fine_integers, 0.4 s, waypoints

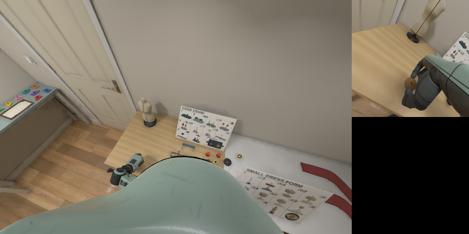R 281 347 32, 0 0 -100, 99 -14 0, 18, tips 22 30 129, 23 81 130, 8 53 77, -14 51 68. Base. Head 12 54. Camera 101 15 983, 57 12 -81, 20 -98 0
28135,34652,3167,-23655,-20635,16,1770,2211,3003,12935,2294,8075,13009,806,5292,7682,-1358,5066,6771,0,0,0,2009,9482

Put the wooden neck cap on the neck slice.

30594,34921,8340,-23708,-20500,110,293,2250,3633,12703,2387,7618,12848,807,5309,7659,-1358,5166,6771,10,-1,-1,2024,9476
